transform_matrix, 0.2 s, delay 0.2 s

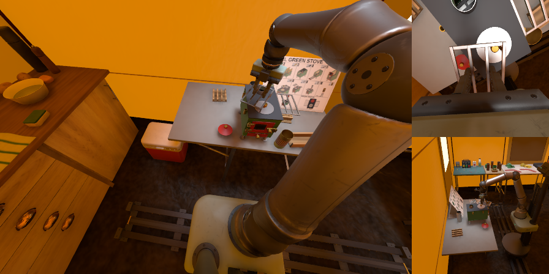R 525 -3 282, -1 0 -100, -46 -89 0, 33. Base. Camera 3 160 668, 56 8 -82, 13 -99 0
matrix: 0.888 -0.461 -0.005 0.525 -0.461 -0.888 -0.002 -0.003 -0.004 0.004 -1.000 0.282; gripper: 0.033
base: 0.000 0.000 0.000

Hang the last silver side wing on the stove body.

matrix: 0.998 -0.061 -0.009 0.573 -0.061 -0.998 -0.002 0.064 -0.009 0.003 -1.000 0.243; gripper: 0.000
